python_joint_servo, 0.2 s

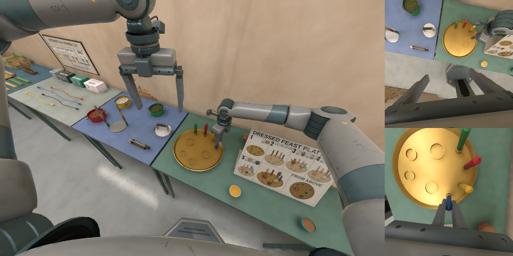R joints 77 26 -97 93 77 -78 14, 609 -103 99, 0 0 -100, 82 -57 0, 17. L joints 117 38 -89 121 -63 94 -95, 454 148 471, 0 0 -100, 0 -100 0, 128. Torso joints 816. Base. Camera 132 9 740, 66 7 -75, 10 -99 0
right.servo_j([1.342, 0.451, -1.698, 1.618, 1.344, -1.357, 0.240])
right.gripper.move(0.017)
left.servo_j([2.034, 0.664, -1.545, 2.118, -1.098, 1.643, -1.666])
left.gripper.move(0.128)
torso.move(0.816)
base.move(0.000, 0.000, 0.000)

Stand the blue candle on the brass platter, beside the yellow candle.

right.servo_j([1.341, 0.453, -1.698, 1.622, 1.342, -1.357, 0.242])
right.gripper.move(0.034)
left.servo_j([2.036, 0.664, -1.544, 2.117, -1.096, 1.644, -1.666])
